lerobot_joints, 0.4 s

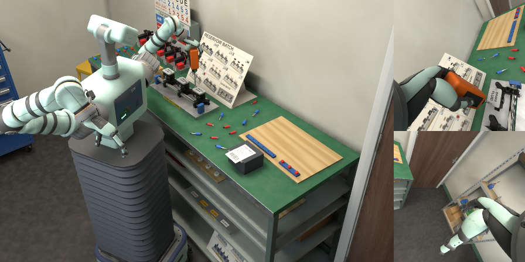R joints 44 126 -10 98 150 -95 42, 354 -432 505, 0 0 -100, 100 0 0, 81, tips 13 -10 103, 18 89 104, 3 90 105. L joints -45 42 94 135 129 -127 60, 95 541 288, 0 -1 -100, -85 -53 0, 36, tips 17 -14 104, 22 -63 105, 6 -61 105. Torso joints 310. Base. Camera 1057 -1141 1284, -40 69 -60, 88 47 -4
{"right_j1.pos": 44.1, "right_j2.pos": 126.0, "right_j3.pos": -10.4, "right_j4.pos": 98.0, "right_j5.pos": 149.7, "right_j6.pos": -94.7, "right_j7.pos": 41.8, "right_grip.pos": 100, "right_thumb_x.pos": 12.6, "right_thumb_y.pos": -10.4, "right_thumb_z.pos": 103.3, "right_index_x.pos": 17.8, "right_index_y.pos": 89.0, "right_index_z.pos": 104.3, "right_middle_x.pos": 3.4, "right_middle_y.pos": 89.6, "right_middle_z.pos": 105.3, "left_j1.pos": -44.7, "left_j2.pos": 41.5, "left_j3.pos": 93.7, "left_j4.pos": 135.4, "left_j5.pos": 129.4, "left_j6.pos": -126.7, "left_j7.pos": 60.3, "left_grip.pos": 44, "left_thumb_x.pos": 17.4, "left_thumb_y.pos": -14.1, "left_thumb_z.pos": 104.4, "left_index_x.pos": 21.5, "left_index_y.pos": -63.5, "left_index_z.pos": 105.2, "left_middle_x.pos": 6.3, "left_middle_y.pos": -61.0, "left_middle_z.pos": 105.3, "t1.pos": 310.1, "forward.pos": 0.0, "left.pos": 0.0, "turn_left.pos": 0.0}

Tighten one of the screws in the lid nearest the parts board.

{"right_j1.pos": 44.2, "right_j2.pos": 126.0, "right_j3.pos": -10.5, "right_j4.pos": 98.0, "right_j5.pos": 149.7, "right_j6.pos": -94.7, "right_j7.pos": 41.7, "right_grip.pos": 100, "right_thumb_x.pos": 12.6, "right_thumb_y.pos": -10.3, "right_thumb_z.pos": 103.3, "right_index_x.pos": 17.8, "right_index_y.pos": 89.0, "right_index_z.pos": 104.3, "right_middle_x.pos": 3.4, "right_middle_y.pos": 89.6, "right_middle_z.pos": 105.3, "left_j1.pos": -44.5, "left_j2.pos": 41.1, "left_j3.pos": 93.4, "left_j4.pos": 135.5, "left_j5.pos": 129.1, "left_j6.pos": -126.7, "left_j7.pos": 60.0, "left_grip.pos": 26, "left_thumb_x.pos": 20.8, "left_thumb_y.pos": -57.3, "left_thumb_z.pos": 85.4, "left_index_x.pos": 18.2, "left_index_y.pos": -40.9, "left_index_z.pos": 98.3, "left_middle_x.pos": 4.7, "left_middle_y.pos": -41.0, "left_middle_z.pos": 97.2, "t1.pos": 310.1, "forward.pos": -0.2, "left.pos": 0.1, "turn_left.pos": 0.0}
